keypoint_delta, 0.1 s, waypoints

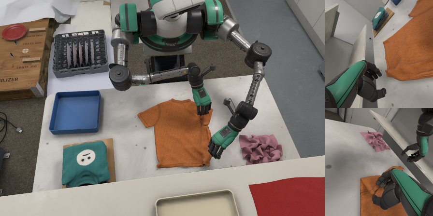R 217 1043 663, -1 100 3, 49 3 -87, 30, tips 15 24 124, 21 69 126, 4 69 126, -13 70 122, -27 72 109. L 262 992 414, 13 96 -26, 91 0 42, 36, tips 15 -21 124, 21 -72 125, 4 -73 125, -13 -73 122, -27 -75 109. Base. Camera 1093, 1 85 53, 100 -2 0

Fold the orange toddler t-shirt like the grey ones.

R502501504506501500491501503i500500500m500500500r501500500l500500500 L501500500494501499502501504t500500500i500500500m500500500r500500500l500500500 B500500500
